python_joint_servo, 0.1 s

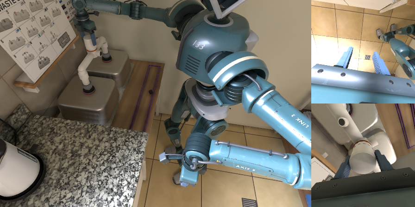R joints 73 55 -54 72 74 -107 145, 521 -438 375, 0 0 -100, -72 70 0, 62. L joints 67 104 -80 139 84 -78 5, 246 377 300, 0 -1 -100, -52 -85 0, 53. Torso joints 493. Base. Camera 416 543 927, -19 -62 -77, -96 27 2
right.servo_j([1.267, 0.968, -0.947, 1.260, 1.283, -1.863, 2.539])
right.gripper.move(0.062)
left.servo_j([1.176, 1.823, -1.401, 2.434, 1.474, -1.355, 0.083])
left.gripper.move(0.053)
torso.move(0.493)
base.move(0.000, 0.000, 0.000)

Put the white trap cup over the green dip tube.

right.servo_j([1.292, 0.973, -0.988, 1.249, 1.314, -1.851, 2.260])
right.gripper.move(0.071)
left.servo_j([1.177, 1.824, -1.400, 2.434, 1.476, -1.356, 0.081])
